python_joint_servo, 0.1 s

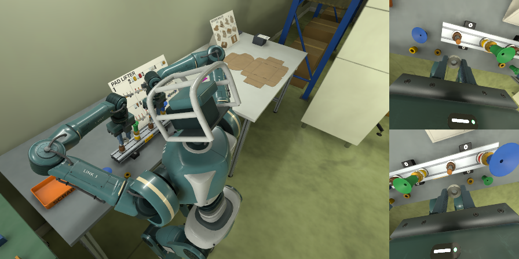R joints -44 140 57 117 -59 76 -116, 376 -160 989, 0 -1 -100, -1 -100 0, 31. L joints 115 24 -97 108 -67 86 -98, 375 41 988, 0 0 -100, -1 -100 0, 31. Torso joints 309. Base. Camera -217 431 1734, 37 -60 -71, -81 -58 7
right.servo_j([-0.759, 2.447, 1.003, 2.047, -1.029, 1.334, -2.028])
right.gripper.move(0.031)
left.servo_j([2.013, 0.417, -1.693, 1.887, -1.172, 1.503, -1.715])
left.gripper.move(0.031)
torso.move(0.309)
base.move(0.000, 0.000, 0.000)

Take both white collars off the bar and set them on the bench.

right.servo_j([-0.788, 2.414, 0.970, 2.199, -1.113, 1.249, -1.918])
right.gripper.move(0.001)
left.servo_j([1.990, 0.425, -1.745, 2.029, -1.222, 1.409, -1.604])
left.gripper.move(0.000)
